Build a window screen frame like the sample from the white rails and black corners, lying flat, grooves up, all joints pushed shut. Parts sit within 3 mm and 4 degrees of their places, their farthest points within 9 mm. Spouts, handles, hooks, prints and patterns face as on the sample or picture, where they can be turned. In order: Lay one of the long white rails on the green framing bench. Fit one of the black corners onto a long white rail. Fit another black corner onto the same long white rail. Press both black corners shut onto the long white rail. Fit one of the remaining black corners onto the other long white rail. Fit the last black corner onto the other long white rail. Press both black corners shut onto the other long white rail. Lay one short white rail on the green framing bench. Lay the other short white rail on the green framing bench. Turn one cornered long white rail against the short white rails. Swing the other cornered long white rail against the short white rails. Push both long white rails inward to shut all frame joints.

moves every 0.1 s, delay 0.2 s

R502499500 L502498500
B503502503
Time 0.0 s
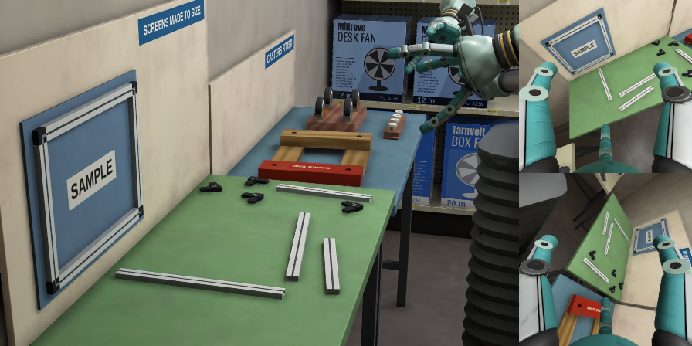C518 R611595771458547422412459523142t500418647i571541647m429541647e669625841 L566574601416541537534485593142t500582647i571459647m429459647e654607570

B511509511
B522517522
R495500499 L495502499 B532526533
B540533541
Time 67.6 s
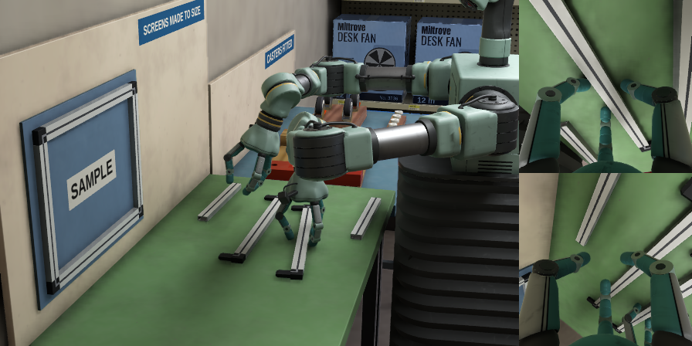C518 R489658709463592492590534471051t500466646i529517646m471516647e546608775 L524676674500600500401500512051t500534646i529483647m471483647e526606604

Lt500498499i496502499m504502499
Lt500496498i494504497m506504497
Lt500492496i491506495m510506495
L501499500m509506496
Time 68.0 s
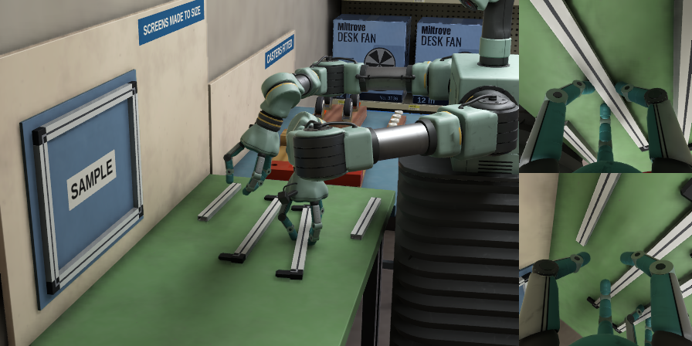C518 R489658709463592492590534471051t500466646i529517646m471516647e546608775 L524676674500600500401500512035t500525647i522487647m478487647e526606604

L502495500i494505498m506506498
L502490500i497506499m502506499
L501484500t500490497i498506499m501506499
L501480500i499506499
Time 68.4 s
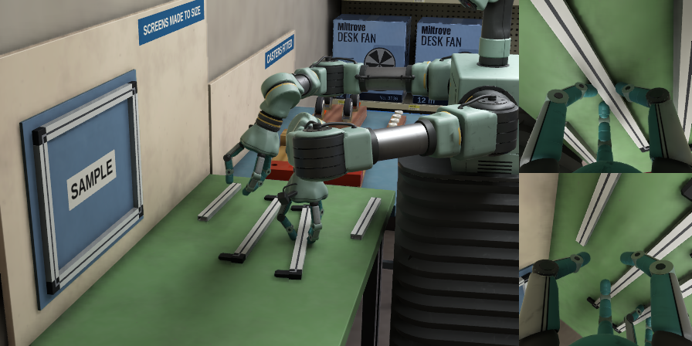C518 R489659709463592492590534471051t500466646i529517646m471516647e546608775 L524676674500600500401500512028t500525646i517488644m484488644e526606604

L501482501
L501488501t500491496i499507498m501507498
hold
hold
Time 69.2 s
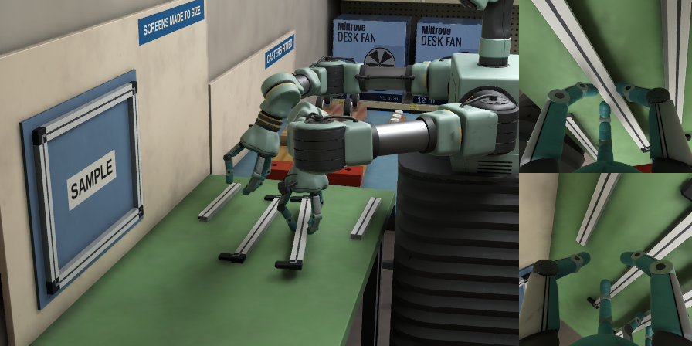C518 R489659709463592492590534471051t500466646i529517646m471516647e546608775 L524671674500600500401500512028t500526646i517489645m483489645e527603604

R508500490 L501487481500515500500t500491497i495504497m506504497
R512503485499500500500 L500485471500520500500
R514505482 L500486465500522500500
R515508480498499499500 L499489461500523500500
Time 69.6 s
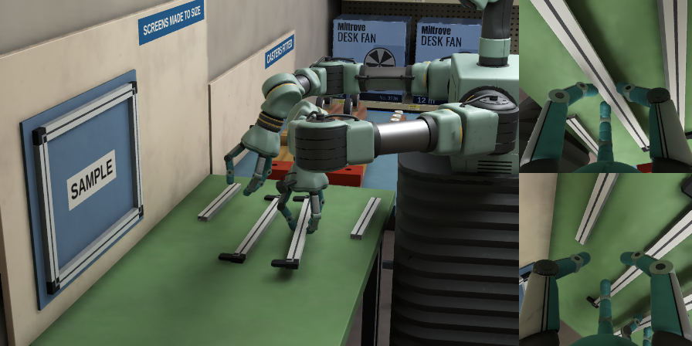C518 R490659708463592492590534471051t500466646i529517646m471516647e545608775 L524669671500600500402500520028t500526646i517489645m483490645e527601602

R516509480 L499492460500523500500
R516510480498499499500 L499494460500523500500i497505498m503506498
R516511480498500499500 L499496461499523500500
R516512480498500499500 L499498461499523501500
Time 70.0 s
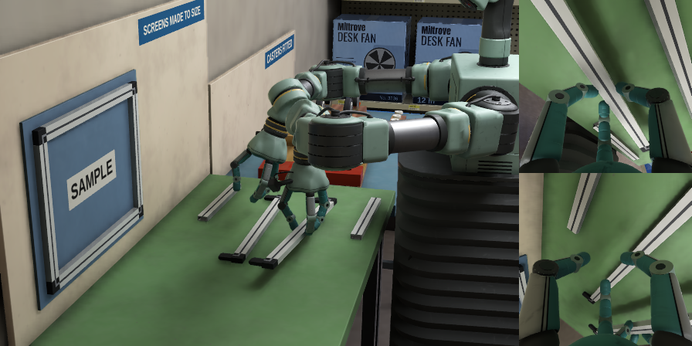C518 R494661701463593490590533471051t500466646i529517646m471516647e544610772 L523666660500600500410500543026t500525646i515489644m485489644e533597591

R516511481498500499500 L499501463500523501500
R514511484498500499500 L500505468500523500500i496504498m504504498
R511509488 L500506475500521500500
L500505486499515500500
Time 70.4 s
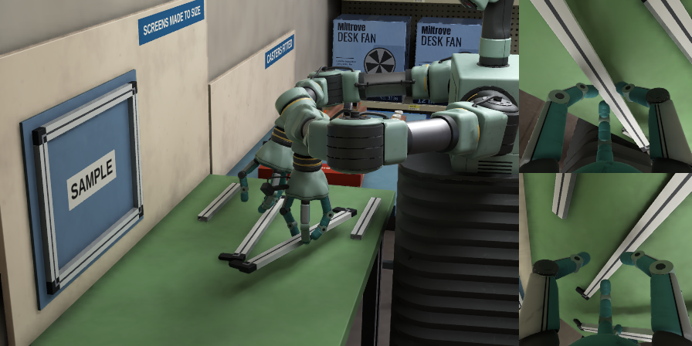C518 R499665695464593488590531471051t500466646i529517646m471516647e544613768 L523666647500600500423500564026t500525646i515489644m485489644e540595580

L500502494
R502500500
Li498505498m502506498
hold
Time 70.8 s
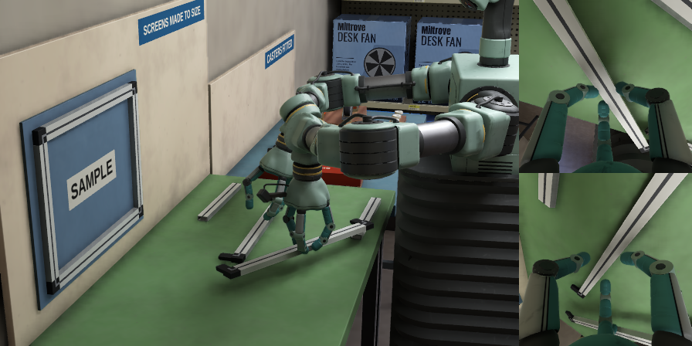C518 R501668691465593487591530471051t500466646i529517646m471516647e543616766 L522668640500600500437500578025t500525646i515489644m486488644e544595575

hold
R501502501502500495500
R500507501504500488500
R499511501507500483500
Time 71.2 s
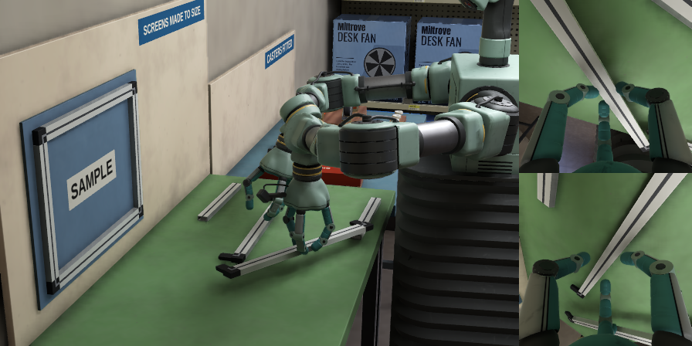C518 R501668691465593487591530471051t500466646i529517646m471516647e543616766 L522668640500600500437500578025t500525646i514489644m486489644e544595575

R499514500508500480500
R499515500508500479500
R500514500508500480500
R500511500506500484500
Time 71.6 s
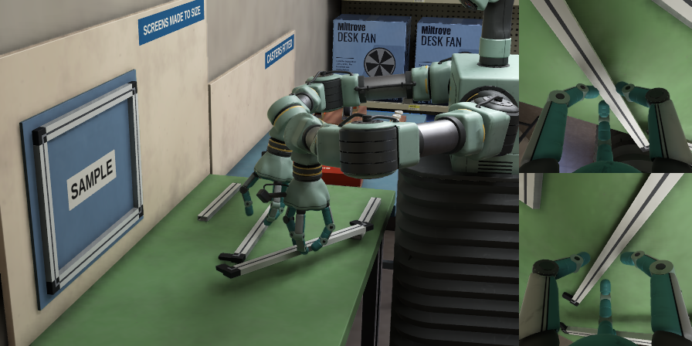C518 R501672692480598493594517472051t500466646i529517646m471516647e542614760 L522668640500600500437500578025t500525646i514489644m486489644e544595575

R501508500
hold
hold
Rm499501500
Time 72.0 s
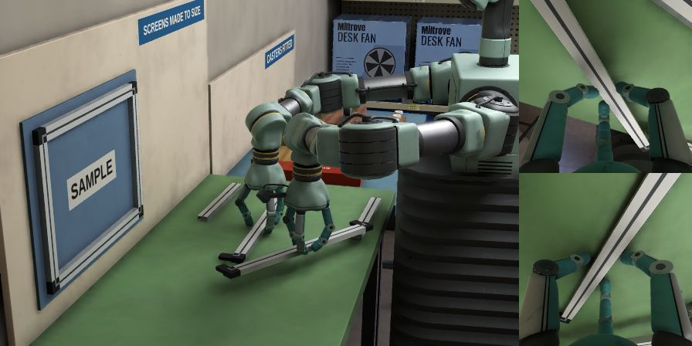C518 R501676691499600500596501473051t500466646i529517646m471516647e540613751 L522668640500600500437500578025t500525646i514489644m486489644e544595575

Rt500501500i499500500m501500500
Rt500509500i492496500m509496500
Rt500511500i490495500m510495500
Rt500510500i491495500m510495500
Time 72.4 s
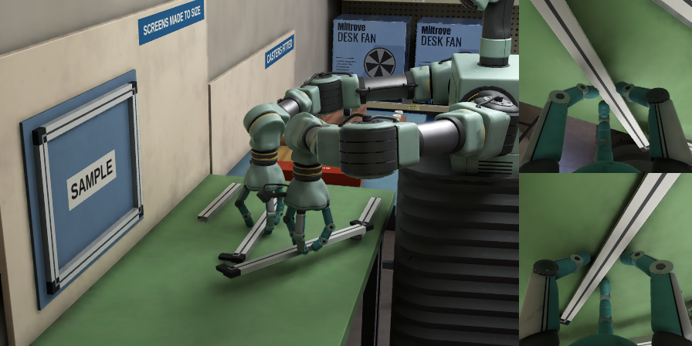C518 R501676692500600500596500473050t500467646i529516646m471516646e540613750 L522668640500600500437500578025t500525646i514489644m486489644e544595575

Rt500502499i497498499m503498499
Rt500504498i495497497m505497497 Lt500491497i499506499m502506498
Rt500506497i493495496m507495496
R502497502m506495497
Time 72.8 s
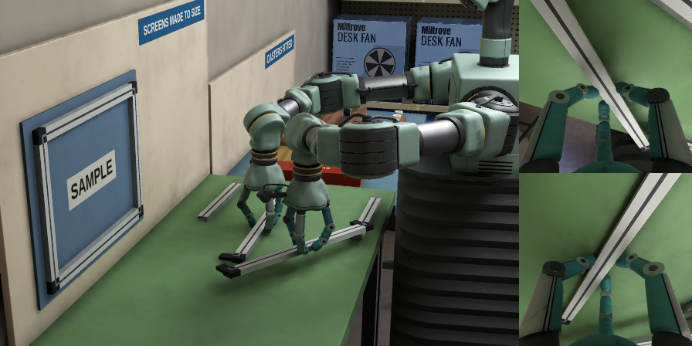C518 R501676691500600500596500473034t500474646i521513646m479513646e540613750 L522668640500600500437500578025t500525646i514489644m486489644e544595575

R502493501t500509497i495494498m505494498
R502486501
R501480501
R501481501i498494498m503494498
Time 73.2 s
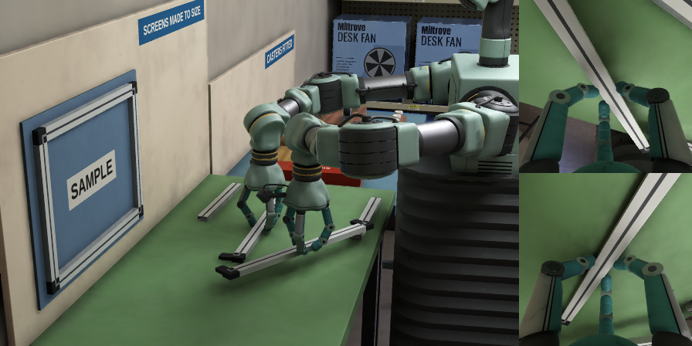C518 R501676692500600500596500473028t500475646i517512644m483511644e540613751 L522668640500600500437500578025t500526647i515489644m486489644e544595575

R502487501
hold
hold
R501497501m502493499 Lm501507498
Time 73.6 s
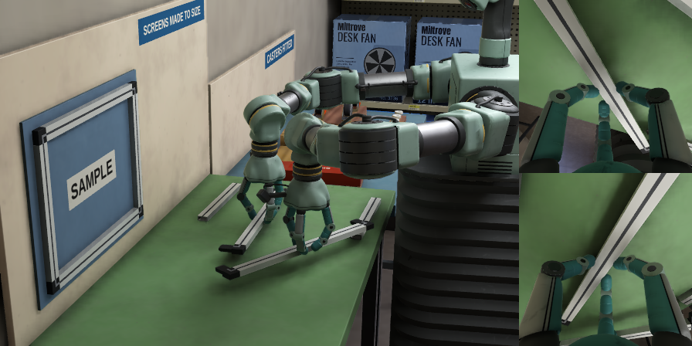C518 R501671692500600500596500473028t500475646i517511645m483511645e540610751 L522668640500600500437500578025t500526647i515489644m486489644e544595575

hold
Ri499494499
Li497504498m503504498
R502498501
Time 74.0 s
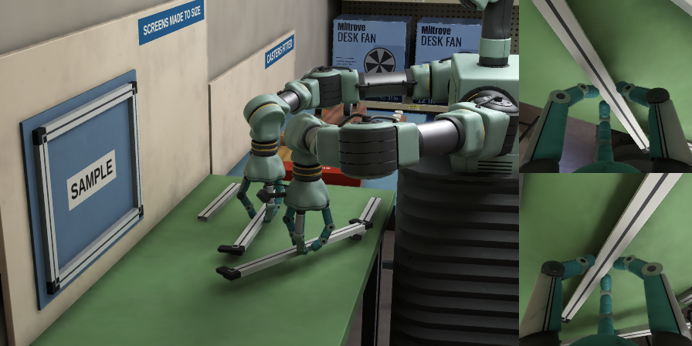C518 R501671692500600500596500473028t500474646i517511644m483511645e540609751 L522668640500600500437500578025t500526647i515490644m485490644e544595575

Ri499493499m501493498
hold
Rt500509497i494496497m506496497
hold
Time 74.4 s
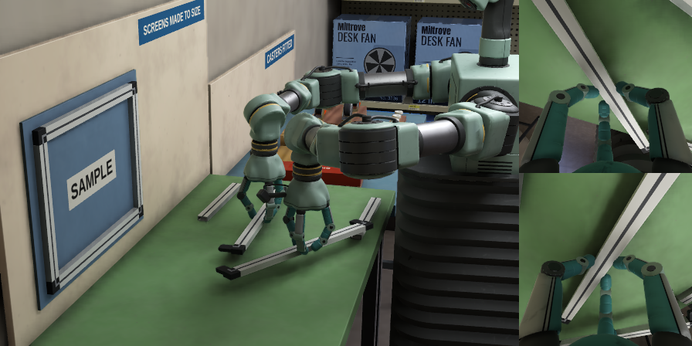C518 R501671692500600500596500473028t500474646i517510645m483510645e540609751 L522668640500600500437500578025t500526647i514489644m486489644e544595575

hold
hold
hold
hold
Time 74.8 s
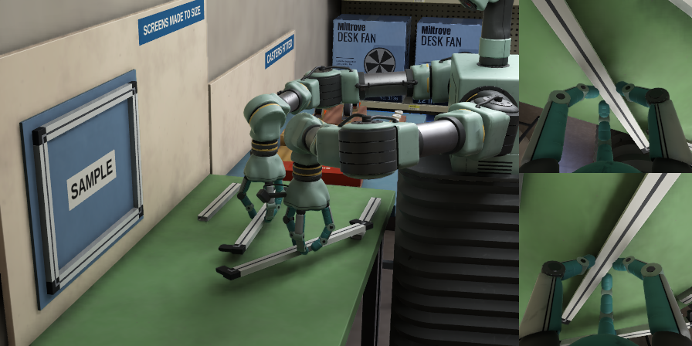C518 R501671692500600500596500473026t500475646i515511644m485511645e540609751 L522668640500600500437500578025t500526647i514489644m486489644e544595575

R502497501 L486494496501507500500
L470492493501514500500
L456500489500520500500
R501498501 L453512489500521501500
L465521492500515501500
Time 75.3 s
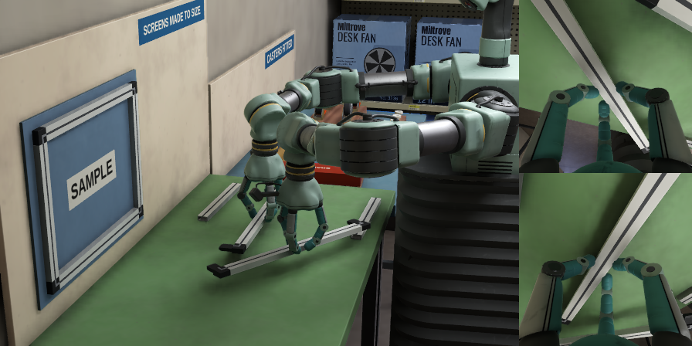C518 R501671692500600500596500473026t500475646i515511644m485511645e540609751 L517667639500600500444500583025t500526647i514489644m486489644e544595575

L481523496500509501500
L494518499
L500513500
L502507501
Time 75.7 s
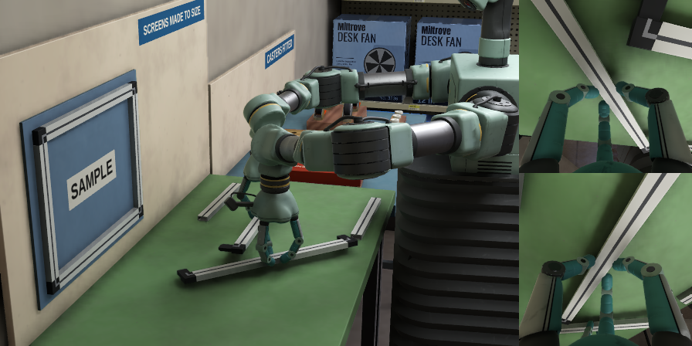C518 R501671692500600500596500473026t500475646i515511644m485511645e540609751 L506673636500600500458500591025t500526647i514489644m486489644e542596578

hold
L501500501
hold
hold
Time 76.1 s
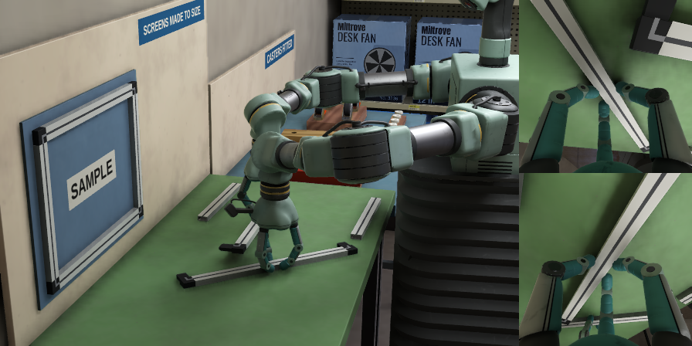C518 R501670692500600500596500473026t500475646i515511644m485511645e540609751 L506676636500600500459500591025t500525646i514489644m486489644e541598578

R504497512 L501490500
R506496524500498500500 L501482500
R509492531500492500500 L501481501
R512489532500485500500
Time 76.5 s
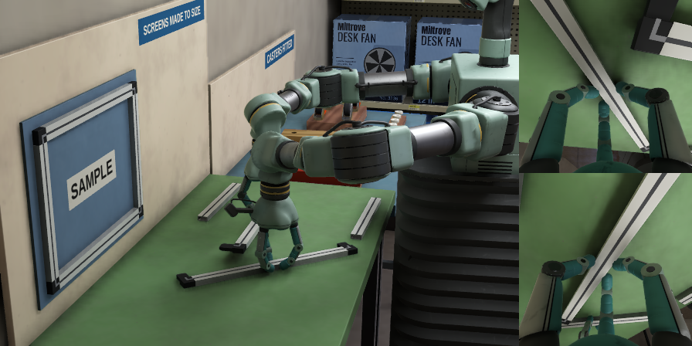C518 R502671693500600500596500473026t500475646i515511644m485511645e540609752 L506676636500600500459500591025t500525646i514489644m486489644e541598578

R516488533500479500500
R518489535500476500500
R519491538500475500500e510495538 L501497500
R519492539500475500500e512495540 L501496502500501500500e498501502
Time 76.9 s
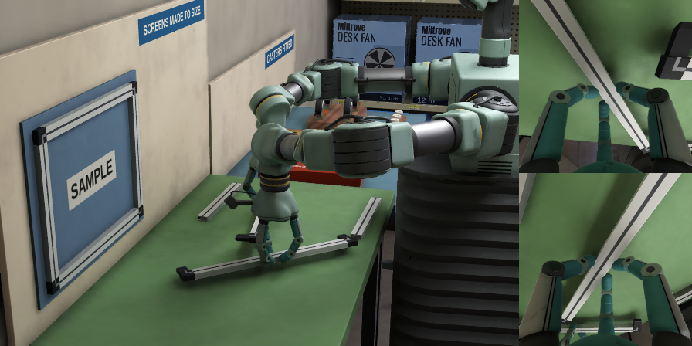C518 R505668703500600500599500489026t500475646i515511644m485511644e542607762 L506672636500600500459500591025t500525646i514489644m486489644e542596578

R519493540500475499500 L501490511500507500500e493493510
R520494541500475499500 L501484521500513500500e488488518
R520495541500475500500 L500481533500519500500
R519496541500475500500 L500483542500521500500
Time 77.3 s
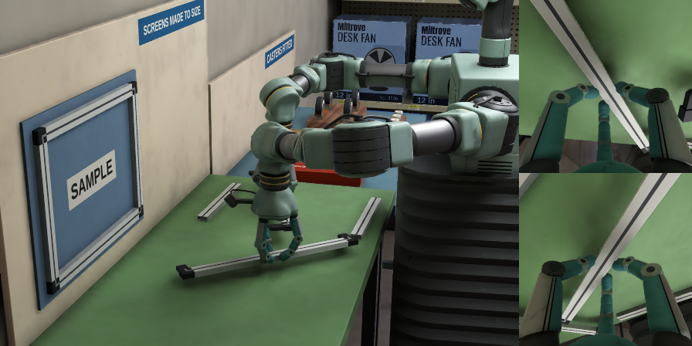C518 R511666716500600500599500516026t500475646i515511644m485511644e546604775 L505671638500600500462500592025t500525646i514489644m486489644e542596578

R519498540500475500500 L500487547500522500500
R519498540500475500500 L500490549500522500500
R519499540500475500500 L500495549500522500500
R520500540500475500500 L500498549500522501500
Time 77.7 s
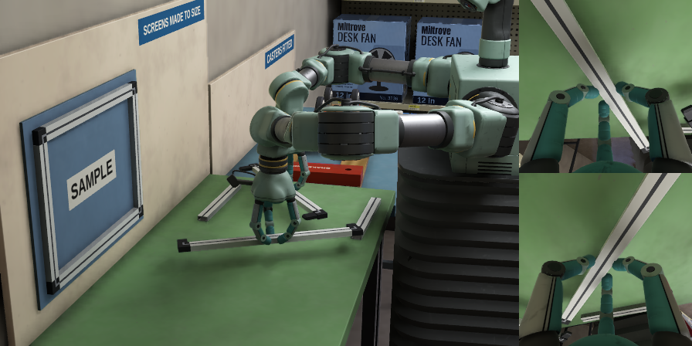C518 R517665728500600500590500543026t500475646i515511644m485511644e551602788 L505666651500600500484500599025t500525646i514489644m486489644e536591587

R520501540500475499500 L500502550500522501500
R520502539500475500500 L500505548500522501500
R520503539500476500500 L500511542500523500500
R520504539500476500500 L500516533500521500500
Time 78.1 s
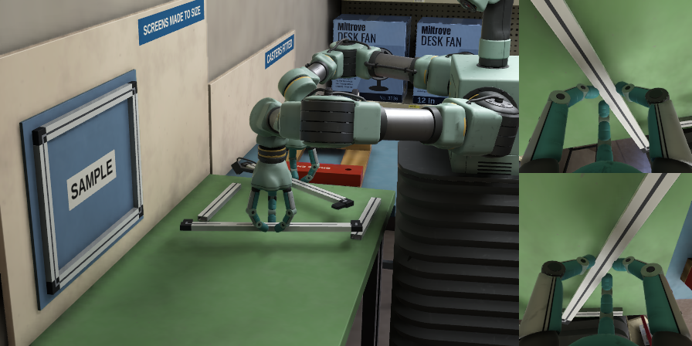C518 R523666741500600500575500566026t500475646i515511644m485511644e559600799 L505666666500600500508500600025t500525646i514489644m486489644e529590600

R520505539500475500500 L501520520501515500500
R519506538500475500500 L501520510501509500500
R516507533500475500500 L501518502
R513510526501476500500 L501514500
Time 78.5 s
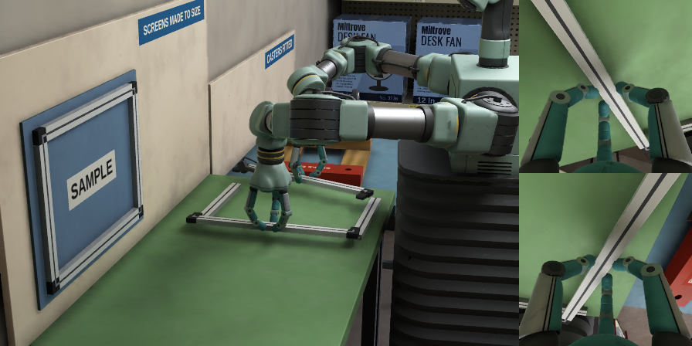C518 R529668754500600500554500584025t500475646i515511644m485511644e569599809 L504672677500600500529500596025t500525646i514489644m486489644e525592611

R508514516501483500500
R505517507
R502517502500496500500
R501513500 L501500499
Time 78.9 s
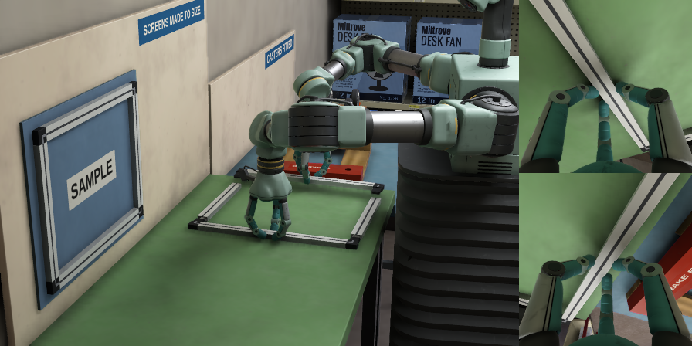C518 R532672762500600500533500594025t500475646i515511644m486511644e576599815 L505676677500600500531500595025t500525646i514489644m486489644e524596612

hold
R501503499
hold
hold
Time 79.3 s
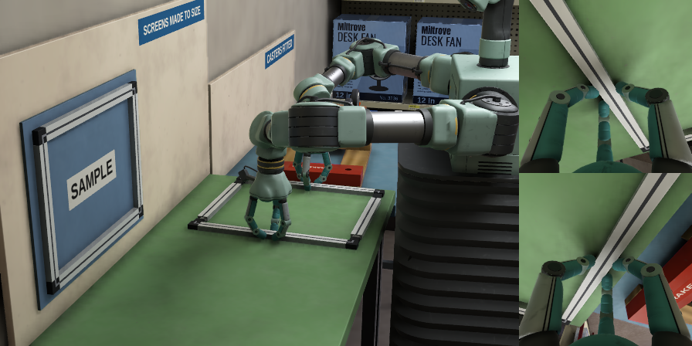C518 R532676762500600500531500595025t500475646i515511644m486512644e576602816 L505676677500600501531499595025t500525646i514489644m486489644e524596612

R501499497500501500500 L501498499
R501498496500502500500 L501497499
R501498495
R501499496 L501498499
R502500498 L501500499
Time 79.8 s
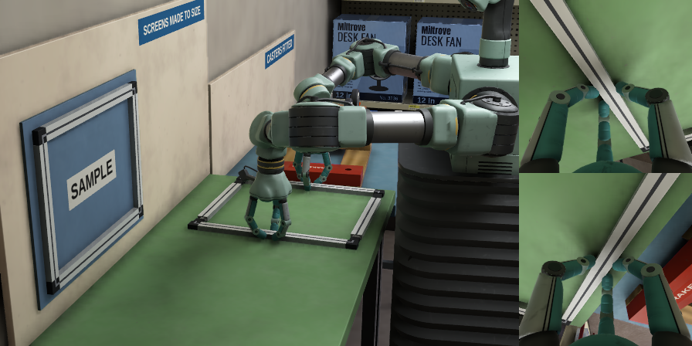C518 R532676762500600500531500595025t500475646i514512644m486512644e576602816 L505676677500600501531499595025t500525646i514489644m486489644e524596612

R502502499t500506498i498496498m502496498 L501501500t500494498i498503499m502503499
Rt500502499i499499499m501499499 L501501500t500498499i499501499m501501499
Rt500499500i501500500m499500500 Lt500501500i501500500m499500500
Rt500497500i502501500m498501500 Lt500503500i502500500m498500500
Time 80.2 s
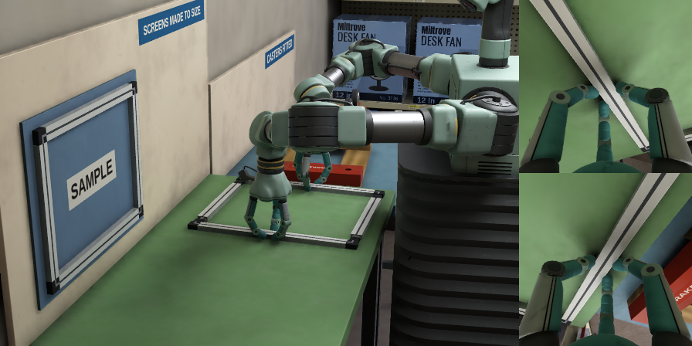C518 R532676761499600500532501595025t500475646i514512644m486512644e576602815 L504676677500600500531500595025t500525646i514489644m486489644e524596612

Rt500496500i503501500m497501500 Lt500504500i503499500m497499500
Rt500495500i504502500m496502500 Lt500505500i504499500m496499500
Rt500493502i509502502m490503502 Lt500506501i509497502m491497502
Rt500492502m491502502 Lt500506501i509498502m492498502
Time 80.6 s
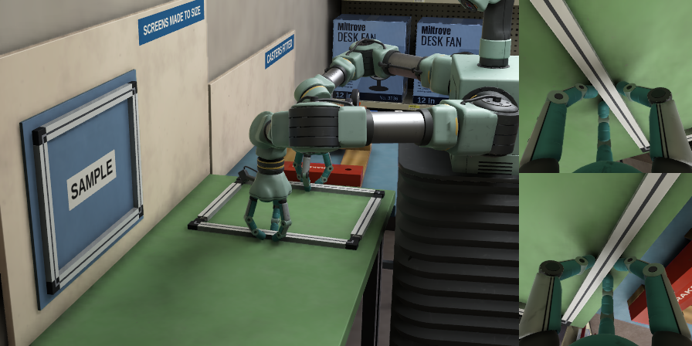C518 R533677761499600500532501595030t500474645i517514644m484514644e576602815 L504676677500600501531499595030t500527646i516487644m484487644e524596612

Rt500491502i507501502m490501502 Lt500506501m493498502
R501501499t500492502i506501502m492501502 Lt500506501i504499501m495499501
Rt500493502i506501502m492501502 Lt500504501i503499501m495499501
Rt500498501i504501501m495501502 Lt500500501i503499501
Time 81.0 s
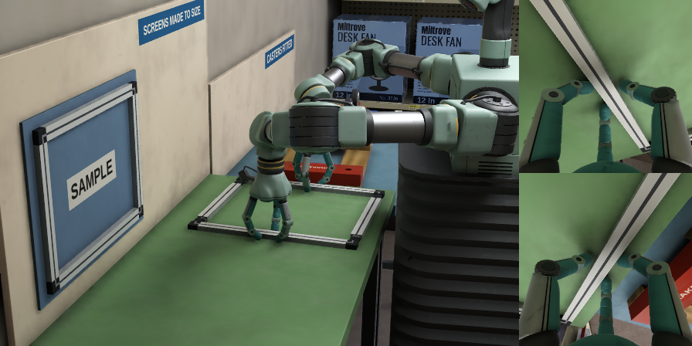C518 R533676761499600500532501595042t500468646i524515645m476515645e576602815 L505676677500600501531499595043t500532646i524485646m477485646e524596612

Rt500502500i498498500m502498500 Lt500497500i498502500m502502500
Rt500507498i493496498m508496498 Lt500493498i493505498m507504498
Rt500510497i489494496m511494496 Lt500491497i490506496m511506496
R500501499t500507498i493496497m508496497 L501500501t500494498i494504497m507504497
R500500497500499500500t500497500i503501500m497501500 L502498505t500503501i504498501m497498501
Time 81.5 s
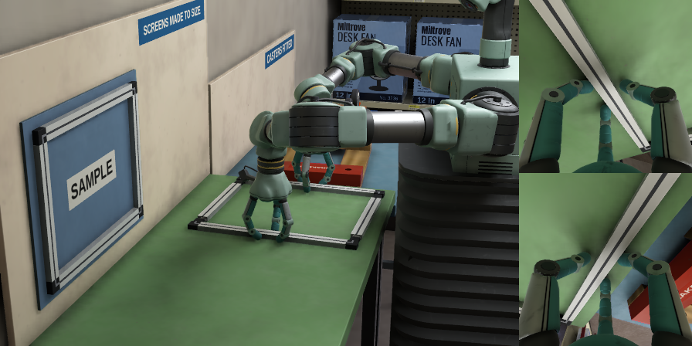C518 R533676761499600500532501595042t500468646i524514646m475514646e575602815 L505676677500600501531499595041t500531646i523486646m476486646e524596612

R499499495t500490502i513507503m487506503 L503498509t500510502i513493503m487493503
R498499492t500488502i515508503m485508503 L504498511t500512502i515492503m485492503
R498499491t500489502i514507502m487507502 L504499510t500511501i513493502m486493502
R498500491t500492501i511505502m490505502 L504500508t500505500i510495501m489495501
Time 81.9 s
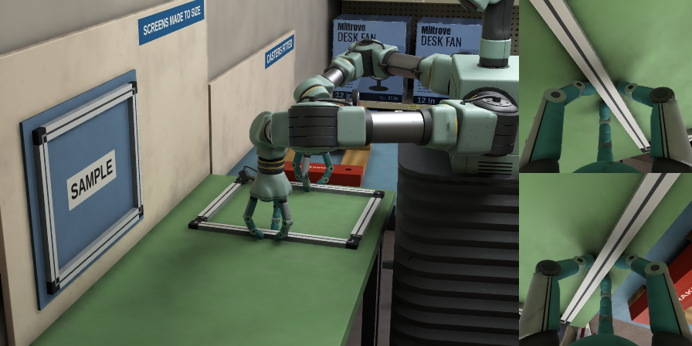C518 R532677760499600499532501595038t500470645i522513645m478513644e575602815 L505676678500600500531500595040t500530646i523486645m478486645e524596613

R498501491t500498500i509504501m492503501 L504500508t500501500i508497501m492497501
R498501490t500501500i507502501m493502501 L504500509t500499500m494499500
R498501488 L504500510500500500500
R497501487m496499501 L504500511i502502500m498501500
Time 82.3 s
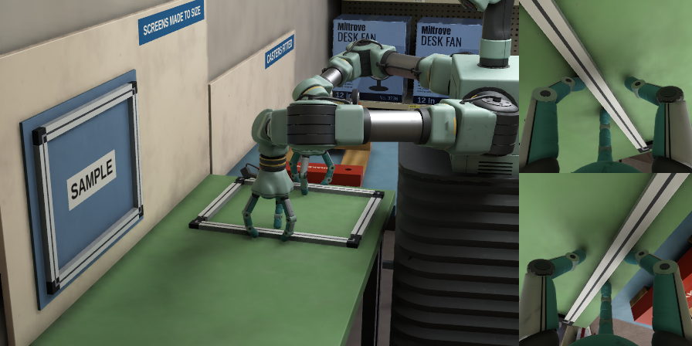C518 R531676758500600500531500595064t500459647i534521646m467521646e573602813 L506676681500600500531500595065t500540647i535478647m465478646e523596616

R497501486i502498501 L505500512i501504500m500502500
R496502486500500500500i500497500m499497501 L505500514i500505500m501503501
R497502485i499496500m500496501 L506500514i499506500m502504501
R496502485i498495500m501495500 L506500514i498506500
